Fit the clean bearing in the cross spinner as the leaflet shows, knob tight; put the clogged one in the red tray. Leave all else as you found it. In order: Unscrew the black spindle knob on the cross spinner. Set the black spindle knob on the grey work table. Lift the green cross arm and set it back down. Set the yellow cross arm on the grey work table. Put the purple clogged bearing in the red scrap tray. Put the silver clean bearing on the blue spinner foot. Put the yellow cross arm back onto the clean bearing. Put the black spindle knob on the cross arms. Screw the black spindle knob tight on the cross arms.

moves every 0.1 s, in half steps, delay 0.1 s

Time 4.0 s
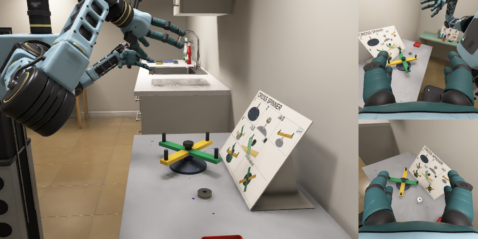C517 R485509469561550561578475442112t519434631i519566631m481566631r481434631e438529376 L452535582537515408409487461112t519566631i519434631m481434631r481566631e371564604

hold
E496501
E477504
E450509
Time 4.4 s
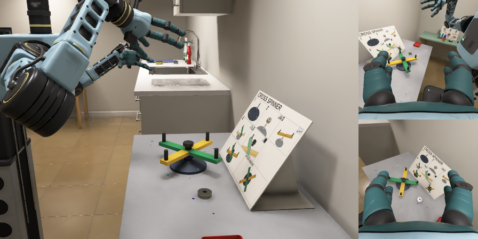C517 R485509469561550562578475442112t519434631i519566631m481566631r481434631e438529376 L452535582537515408409487461112t519566631i519434631m481434631r481566631e371564604

E430513
E430513
E451509
hold
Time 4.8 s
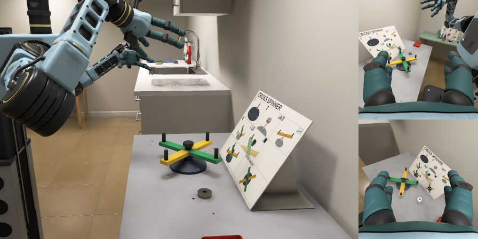C517 R485509469561550561578475442112t519434631i519566631m481566631r481434631e438529376 L452535582537515408409487461112t519566631i519434631m481434631r481566631e371564604

hold
hold
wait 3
Lt500494500i500506500m500506500r500494500
Lt500488500i500512500m500512500r500488500
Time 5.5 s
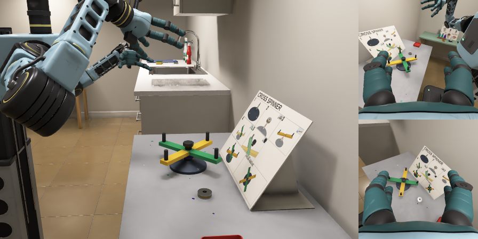C517 R485509469561550561578475442112t519434631i519566631m481566631r481434631e438529376 L452535582537515408409487461112t519566631i519434631m481434631r481566631e371564604

Lt500488500i500512500m500512500r500488500
Lt500489500i500511500m500511500r500489500
Lt500489500i500511500m500511500r500489500
Lt500489500i500511500m500511500r500489500
